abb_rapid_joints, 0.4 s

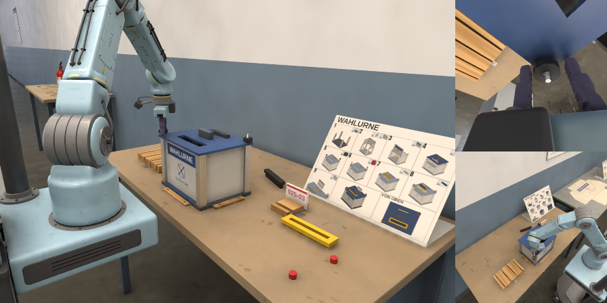R joints -51 32 -12 109 -4 47 55, 417 319 1011, 0 -1 -100, -56 -83 1, 40. Torso joints 588. Camera -97 -738 1297, 58 76 -31, 80 -60 1
MoveAbsJ [-50.6,31.5,-11.7,108.9,-3.6,47.2,55.4], vmax, fine, tool0;
g_MoveTo 40.2;
Set_torso [587.8];

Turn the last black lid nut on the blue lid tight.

MoveAbsJ [-41.2,29.9,3.2,111.4,-15.2,45.1,14.2], vmax, fine, tool0;
